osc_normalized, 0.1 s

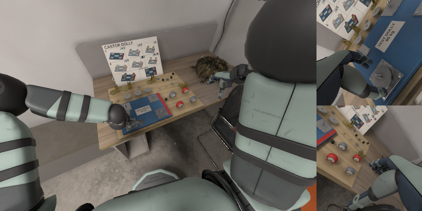R 421 -354 250, 0 0 -100, 100 0 0, 81, tips 13 -10 103, 18 89 104, 3 90 105, -11 90 102. L 454 76 65, 0 0 -100, -100 -3 0, 59, tips 13 -3 104, 20 -75 106, 5 -74 105, -9 -35 49. Base. Camera 128 -17 594, 60 -14 -79, -22 -97 0

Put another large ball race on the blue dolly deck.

[0.000, 0.000, 0.000, 0.000, 0.000, 0.000, -1.00, 0.000, 0.000, 0.000, 0.000, 0.000, 0.000, 0.000, 0.000, 0.000, 0.000, 0.000, 0.000, 0.000, 0.000, 0.114, 0.000, 0.000, 0.000, -0.50, 0.000, 0.000, 0.000, 0.000, 0.000, 0.000, 0.000, 0.000, 0.000, 0.000, 0.001, 0.007, 0.000, 0.000, 0.000]
